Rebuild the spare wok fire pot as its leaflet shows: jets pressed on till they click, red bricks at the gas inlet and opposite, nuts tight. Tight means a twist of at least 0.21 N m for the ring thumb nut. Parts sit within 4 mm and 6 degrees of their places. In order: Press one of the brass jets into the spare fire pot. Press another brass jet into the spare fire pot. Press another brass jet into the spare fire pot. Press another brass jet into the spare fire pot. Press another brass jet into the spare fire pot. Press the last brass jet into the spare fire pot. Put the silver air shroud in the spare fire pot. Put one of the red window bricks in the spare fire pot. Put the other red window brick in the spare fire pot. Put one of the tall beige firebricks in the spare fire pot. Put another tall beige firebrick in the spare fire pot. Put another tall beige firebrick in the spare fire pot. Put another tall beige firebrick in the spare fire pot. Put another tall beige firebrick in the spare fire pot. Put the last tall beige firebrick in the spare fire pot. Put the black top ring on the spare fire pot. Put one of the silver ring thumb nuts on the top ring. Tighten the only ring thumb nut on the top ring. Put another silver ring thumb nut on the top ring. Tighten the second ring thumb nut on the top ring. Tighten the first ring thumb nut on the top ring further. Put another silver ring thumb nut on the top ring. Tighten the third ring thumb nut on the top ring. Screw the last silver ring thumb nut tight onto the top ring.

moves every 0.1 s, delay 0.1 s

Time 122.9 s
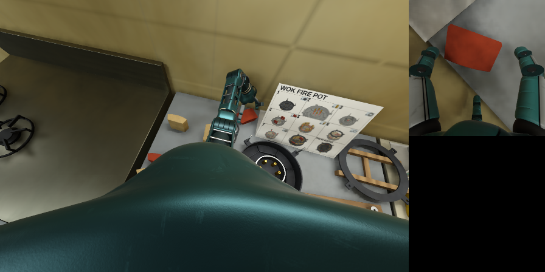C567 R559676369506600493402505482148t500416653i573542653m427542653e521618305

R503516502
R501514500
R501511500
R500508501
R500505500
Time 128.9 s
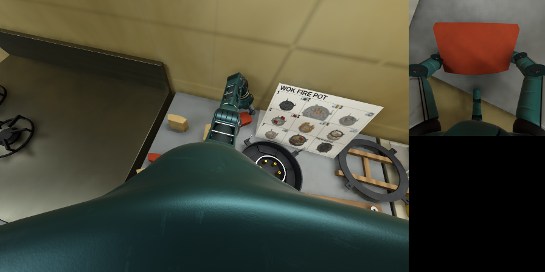C567 R554685368494600495401495511110t500432653i559534652m452528653e523612311

Rt500519500i480488500m514492498
Rt500517500i480487500
Rt500515500i480487500
Rt500511501i483489501m497502501
Rt500508501i487491501m492505502
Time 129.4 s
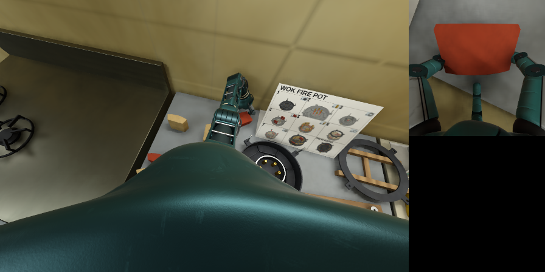C567 R554685368494600495401495511096t500435652i559534652m469518651e522612310

Rt500506501i490492501m490506502
R499499500t500505501i492494501m491505501
Rt500504501i493494501m493504500
Ri494495501m495503500
Ri495495501
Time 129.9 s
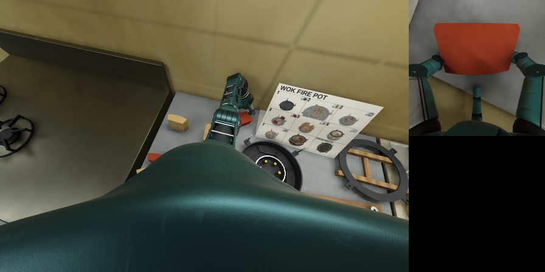C567 R554685368494600495401495511108t500432652i559534652m456525653e522612310

Rt500509501i491492501m502499500
Rt500514501i485489501m509495499
R499499500t500518500i479485500m514492498
R497498500501500500500i479485500m512493498
R492497501502500501500t500513500i481486500m505497499
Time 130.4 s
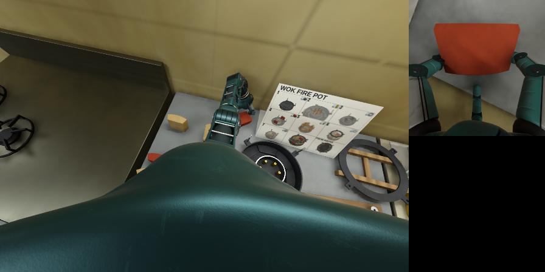C567 R554685368494600495401495511098t500436652i559534652m465520652e522612310

R488497502502499501500t500509501i486488501m496502501
R483496503503498502500t499506501i490490502m491505502
R479495504504498502500t499505501i492492501m490506501
R475494505505498503500t499505501i494493501m492505501
R472492506506498503500t500504501i494494501m494504500
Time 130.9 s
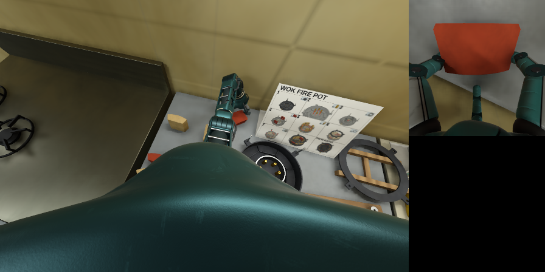C567 R546684369492600502401492508105t500433652i559534652m459524653e519618306

R471492506507497504500i495495501m495503500
R471492506508497504500t500506501i494495501m498501500
R473493506509497505500t500511501i490492501m504498500
R474492505510497506500t500515501i484488501m511494499
R477492504510498506500t500518500i479485500m514492498
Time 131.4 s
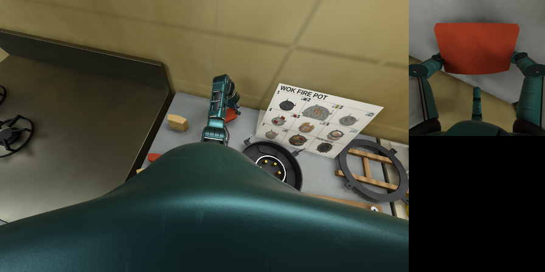C567 R531680373484597516401484501107t500434653i559534652m456525653e513625300

R480493504509498505500i479485500
R485494503506498504500t500512501i482486501m503498500
R490496502504499503500t500508500i486489501m495503501
Rt499506500i489490501m491505501
R499498500t499505501i492492501m491505501
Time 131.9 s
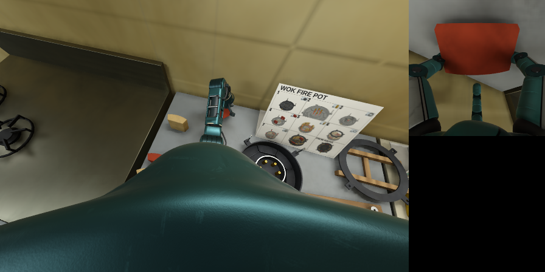C567 R522678375476593528403477496100t500434652i559534652m465520652e511630294

Rt500505501i494494501m492505500
Rt500504501i495495501m494504500
Ri495496501m495503500
Rt500505501i494495501m498501500
Rt500510501i490492501m504498500
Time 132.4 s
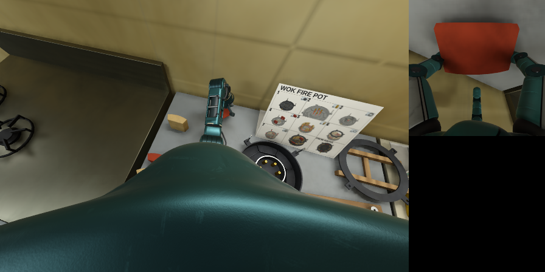C567 R522678375476593528403476496110t500432652i559534652m454527652e510630294

Rt500515501i484488501m511494499
R501499499t500518500i479485500m514492498
R501500499i479485500
Rt500512501i482486501m503498500
Rt500508500i486488501m495503501
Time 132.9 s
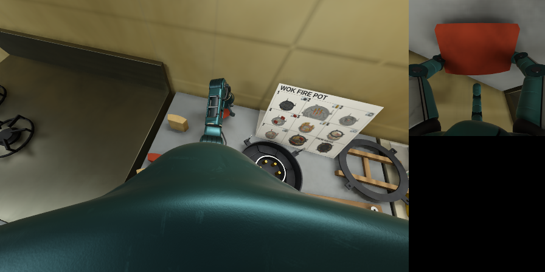C567 R522678375476593528403476496097t500436652i559534652m467519651e511630294

Rt500506501i489490502m492505502
Rt499505500i492492501m491505501
Rt499509501i488489501m498501500
Rt499515501i481485501m507496499
R500499500t499517500i479484500m510494498
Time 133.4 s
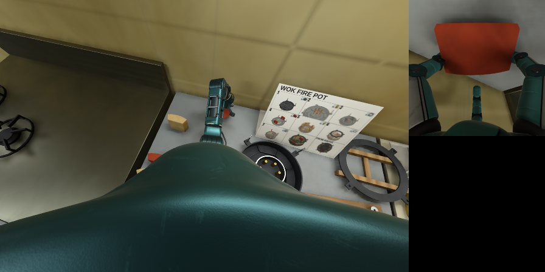C567 R523678375477593528403477496104t500434652i559534652m460523652e511630294

R499497500502500501500t499516501i479484501
R496495500506500503500i479483500
R493493500509499505500i479483500
R492492501511499507500i479483500
R492492501513499508500t499515501i480483501
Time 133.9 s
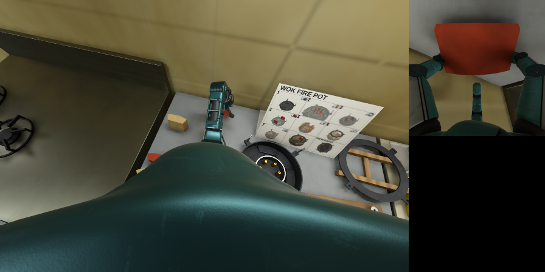C567 R520676376472589536404472493096t500435652i559534652m469518650e510632290

R492492500515499508500i480483501
R493492500515499509500t499516501i480483501
R495492500515499509500t499516501i480483501
R496493499515499509500t499516501i480483501
R498494498514499509500t499516501i480483501
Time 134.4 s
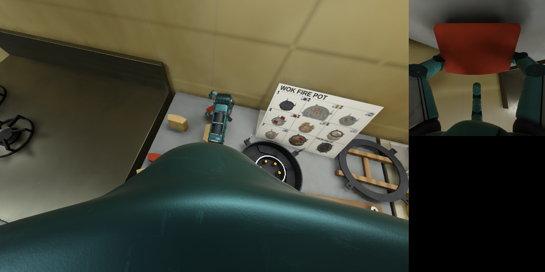C567 R517672377459571557409461483096t500434652i559534652m469518650e511638279

R500495498514499509500t499516501i480483501
R503496497515500509500t499516501i480482501
R506497496515500509500t499515500i480482500
R507498496514500509500t499515500i480482500
R508499496514500509500t499515501i480482501
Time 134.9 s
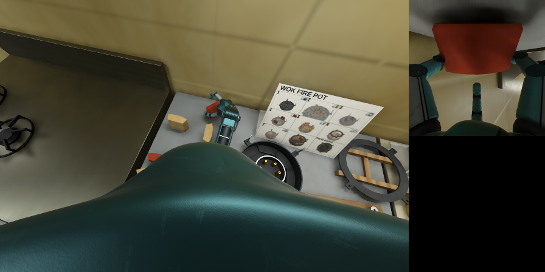C567 R517669376448546572417453470096t500435652i559534652m469518650e512642268

R508500495514500509500t499515501i481482501
R508501495513500508500t499515501i481482501
R507501497510500506500t499515501i481482501
R505501498507500504500t499515501i481481501
R502501500504500503500t499515501i481481501
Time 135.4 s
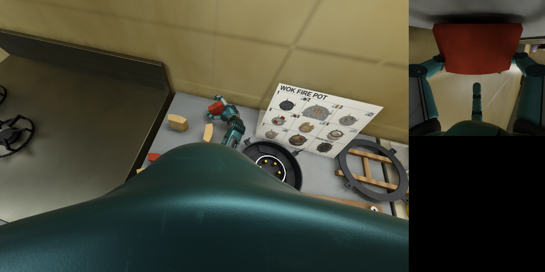C567 R521668374443522579424450460096t500435652i559534652m469518650e512643262

Rt499515501i481481501
Rt499515501i481481501
Rt499515501i481481501
Rt499515501i481481501
R500501501500500500500t499515501i481481501
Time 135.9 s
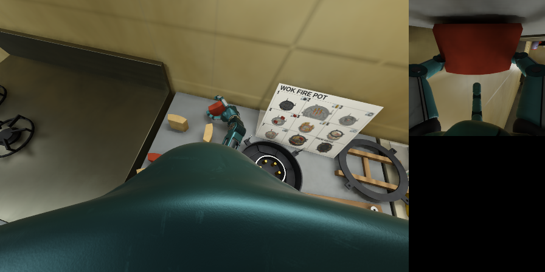C567 R521668374443520580424449459096t500435652i559534652m469518650e512644262

Rt499515501i481480501
R500500500t499515501i481480501
R501500499t499515501i481480501
R502500498t499515501i481480501
R502500497t499515501i481480501
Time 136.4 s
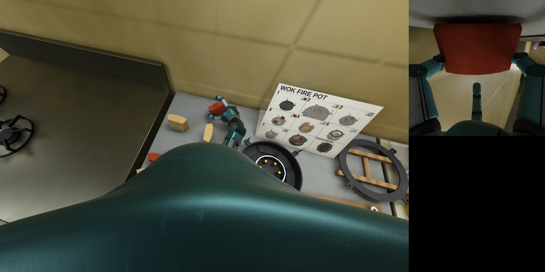C567 R522669374443520580424449459096t500435652i559534652m469518650e512644261

R502500497501500500500t499507500i490490501
R502499498t500501500i500500501
R502499498t500499500i501500500m499501500
R501498498t500499500i501500500m498501500
Rt500498500m497502500
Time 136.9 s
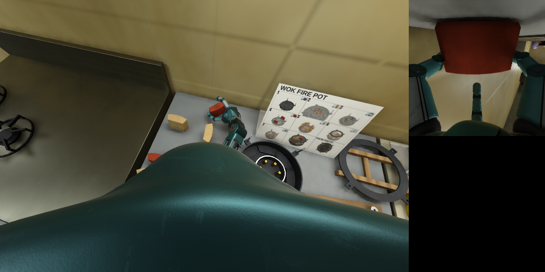C567 R523669372443519580424450458100t500433652i562536651m468518650e512644260

R500498500t500498500i501500500m497502500
Rt500494500i506503501m488507501
R500498500t500490500i511506501m478512502
Rt500490501i510506501m471517502
Rt500492501i505503500m472516500
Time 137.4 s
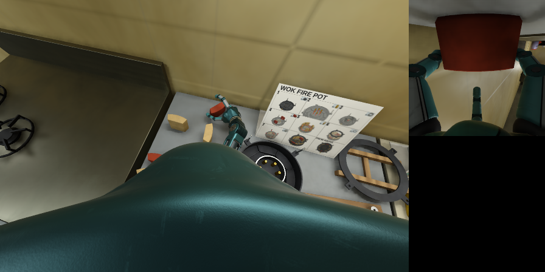C567 R523668372443519580424450458126t500423652i571541652m451528653e512644260

Rt500495501m481511499
Rt500495500
Rt500497500
Rt500499500
R500497500t500501500
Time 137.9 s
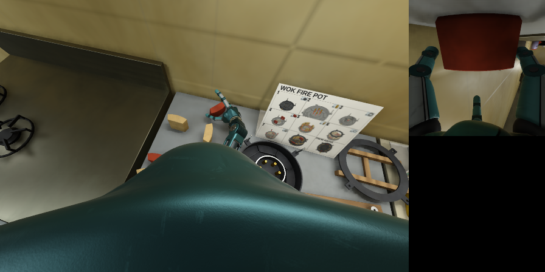C567 R523668372443519580424450458148t500414652i573542652m427542652e512644260

R500492500
R500484500
R500476500499500499500
R499471500496500497500
R499471499490499493500
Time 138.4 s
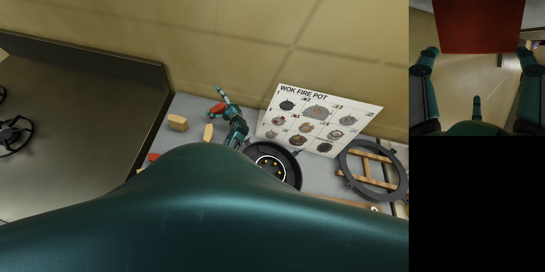C567 R523660372444521580424450459148t500416653i573542652m427542652e512644260

R500477499483499488500t500506500i495497500m505497500
R501487499476500483500t500511500i490494500m510494500
R501499499470500479500t500511500i489494500m511494500
R501507499465500475500t500509500i490494500m510494500
R501512499462499473500t500506500i490494500m510494500
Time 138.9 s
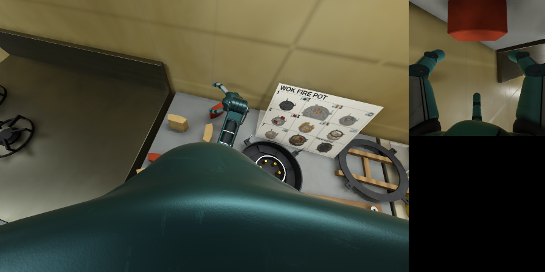C567 R523654371455563563411460477128t500427653i562536652m438536652e514641272

R500514499461499472500t500505500i490494500m510494500
R499513499464499475500t500505500i490494500m510494500
R498511499469499478500t500507500i490494500m510494500
R499509498476499483500t500508500i490494500m510494500
R499506498484499489500t500509500i490494500m510494500
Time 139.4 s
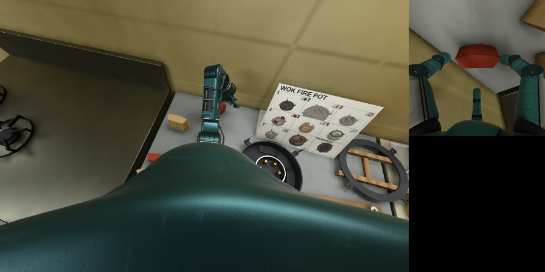C567 R525662368492599511401493491097t500437653i547527652m453527652e509628297

R500503499491500494500t500509500i496497500m504497500
Rt500509500i496498500m504497500
Rt500508500i496498500m503498500
Rt500506500i499500500m501500500
Rt500508499i489493498m511493498
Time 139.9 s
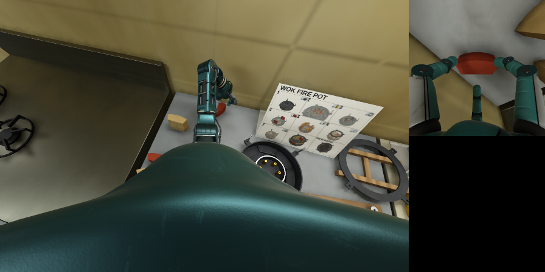C567 R525663368500600500400500492077t500450653i539523652m461523653e506623303

Rt500502500i499499500m502499500
Rt500504499i496498499m504498499
Rt500501500i504502501m496502501
hold
R500503500
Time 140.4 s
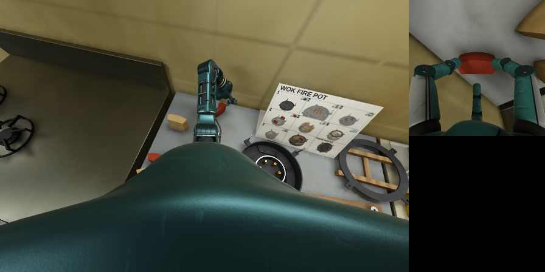C567 R525663368500600500400500492066t500457652i535520652m465520652e506623303

R500508500
R500514500
R500520501500500499500
R500521500
R499515500
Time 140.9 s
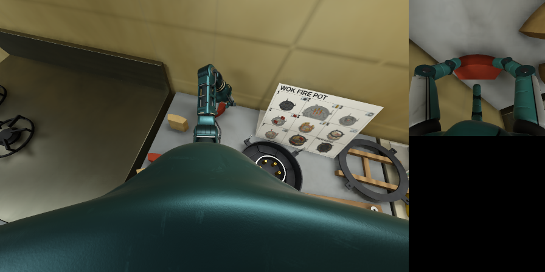C567 R525670368500600500400500492069t500457652i537521653m463521653e506624302

R500508500
R500503500
hold
hold
Rt500505500i495497500m505497500
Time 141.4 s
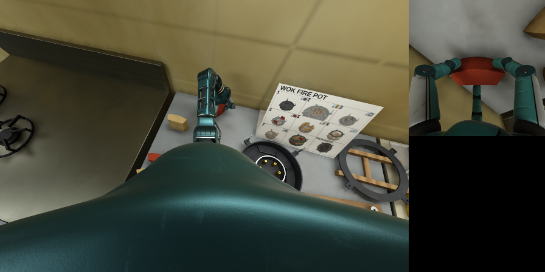C567 R525673368500600500400500492069t500457652i537521653m463521653e505624301

Rt500511500i490494500m510494500
R500500500t500512500i489494500m511494500
Rt500511500i491495500m509495500
Rt500506498i491495496m510494496
Rt500516493i477487488m525485487
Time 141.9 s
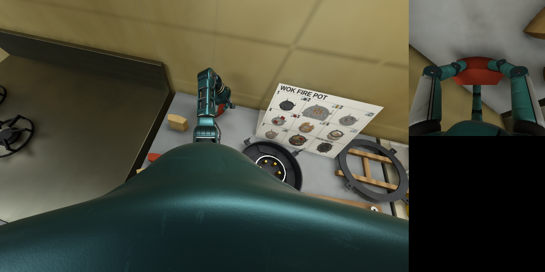C567 R525673368500600500400500492049t500468653i528516653m470517654e505624301

Rt500526486i466480478m538478476
Rt500525487m539478475
Rt500521490i471484482m541476474
R501499499t500518492i472485483m539477476
Rt500517492i472486483
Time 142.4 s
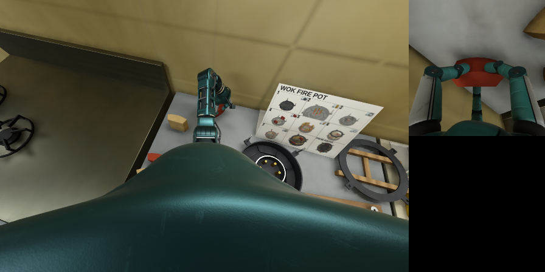C567 R525673368500600500400500492041t500475649i522513650m468518653e505624301

R502499498i472486483
Ri472487483
R501499498i472488483m540477476
R500497499i472488484
R500493499i472489484
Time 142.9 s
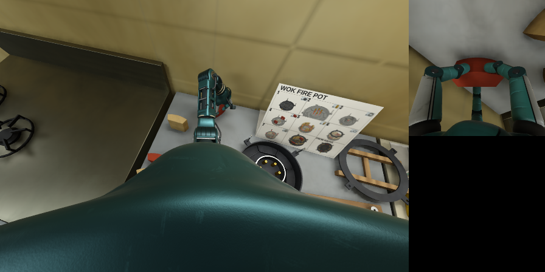C567 R525673367500600500400500492041t500476649i521512650m468518653e506625300

R500487500t499516493i471489484
R500481500t499516493i471490484
R500477500t499516493i471490484
R500476500t499516493i471491484m541477475
R500479500t499516493i471491484
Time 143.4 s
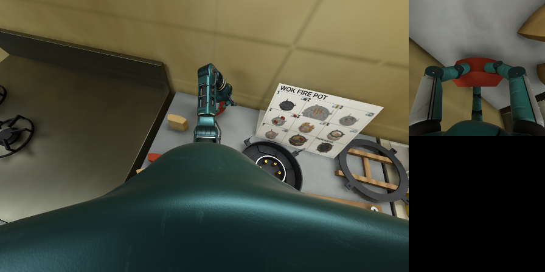C567 R525667367501600500400501492041t500476649i521512650m468518653e506624301

R500485500t499515493i471492484
R500490500t499515493i471492484
Rt499515493i471492484
Rt499515493i471493484
Rt499515493i471493484
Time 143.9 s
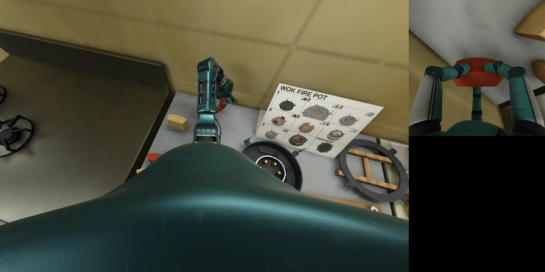C567 R525660367501600500400501492041t500476649i521512650m468518653e506623303

Rt499514494i471494485
R500497499t499514494i471494485m541477474
R500492499t499514494i471494485m541477474e500495499
R500486499t499514494i471495485m541477474e500487499
R500479500501500500500t499514494i471495486m541477474e500480500
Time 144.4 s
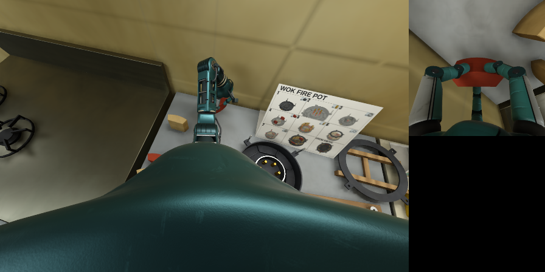C567 R525660367501600500400500492041t500476649i521512650m468518653e506624303

R500474499t499514494i471496486m541477474e500478500
R500470499t499513494i471496486m541477474e500477501
R500473500t499513494i471496486e500477501
R500475500t499513494i471497486e500477501
R500476500t499513494i471497486e500477501
